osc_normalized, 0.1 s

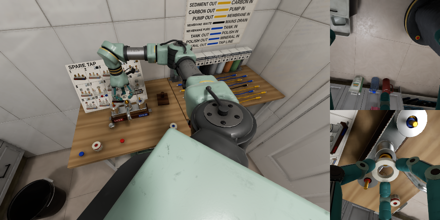R 521 -364 169, 0 0 -100, -79 62 0, 36, tips 0 -25 147, 23 13 146, -23 13 146. L 344 385 337, 0 0 -100, 0 -100 0, 142, tips 0 82 147, 71 -41 147, -71 -41 147. Base. Head -57 50. Camera 67 -64 651, 34 -54 -77, -84 -54 0

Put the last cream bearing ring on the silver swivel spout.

[-0.003, 0.004, -0.020, 0.000, 0.000, 0.000, 0.71, 0.000, 0.000, 0.000, 0.000, 0.000, 0.000, 0.000, 0.000, 0.000, 0.000, 0.000, 0.000, 0.000, 0.000, 0.000, -1.00, 0.000, 0.000, 0.000, 0.000, 0.000, 0.000, 0.000, 0.000, 0.000, 0.000, 0.000, 0.000, 0.000, 0.000]
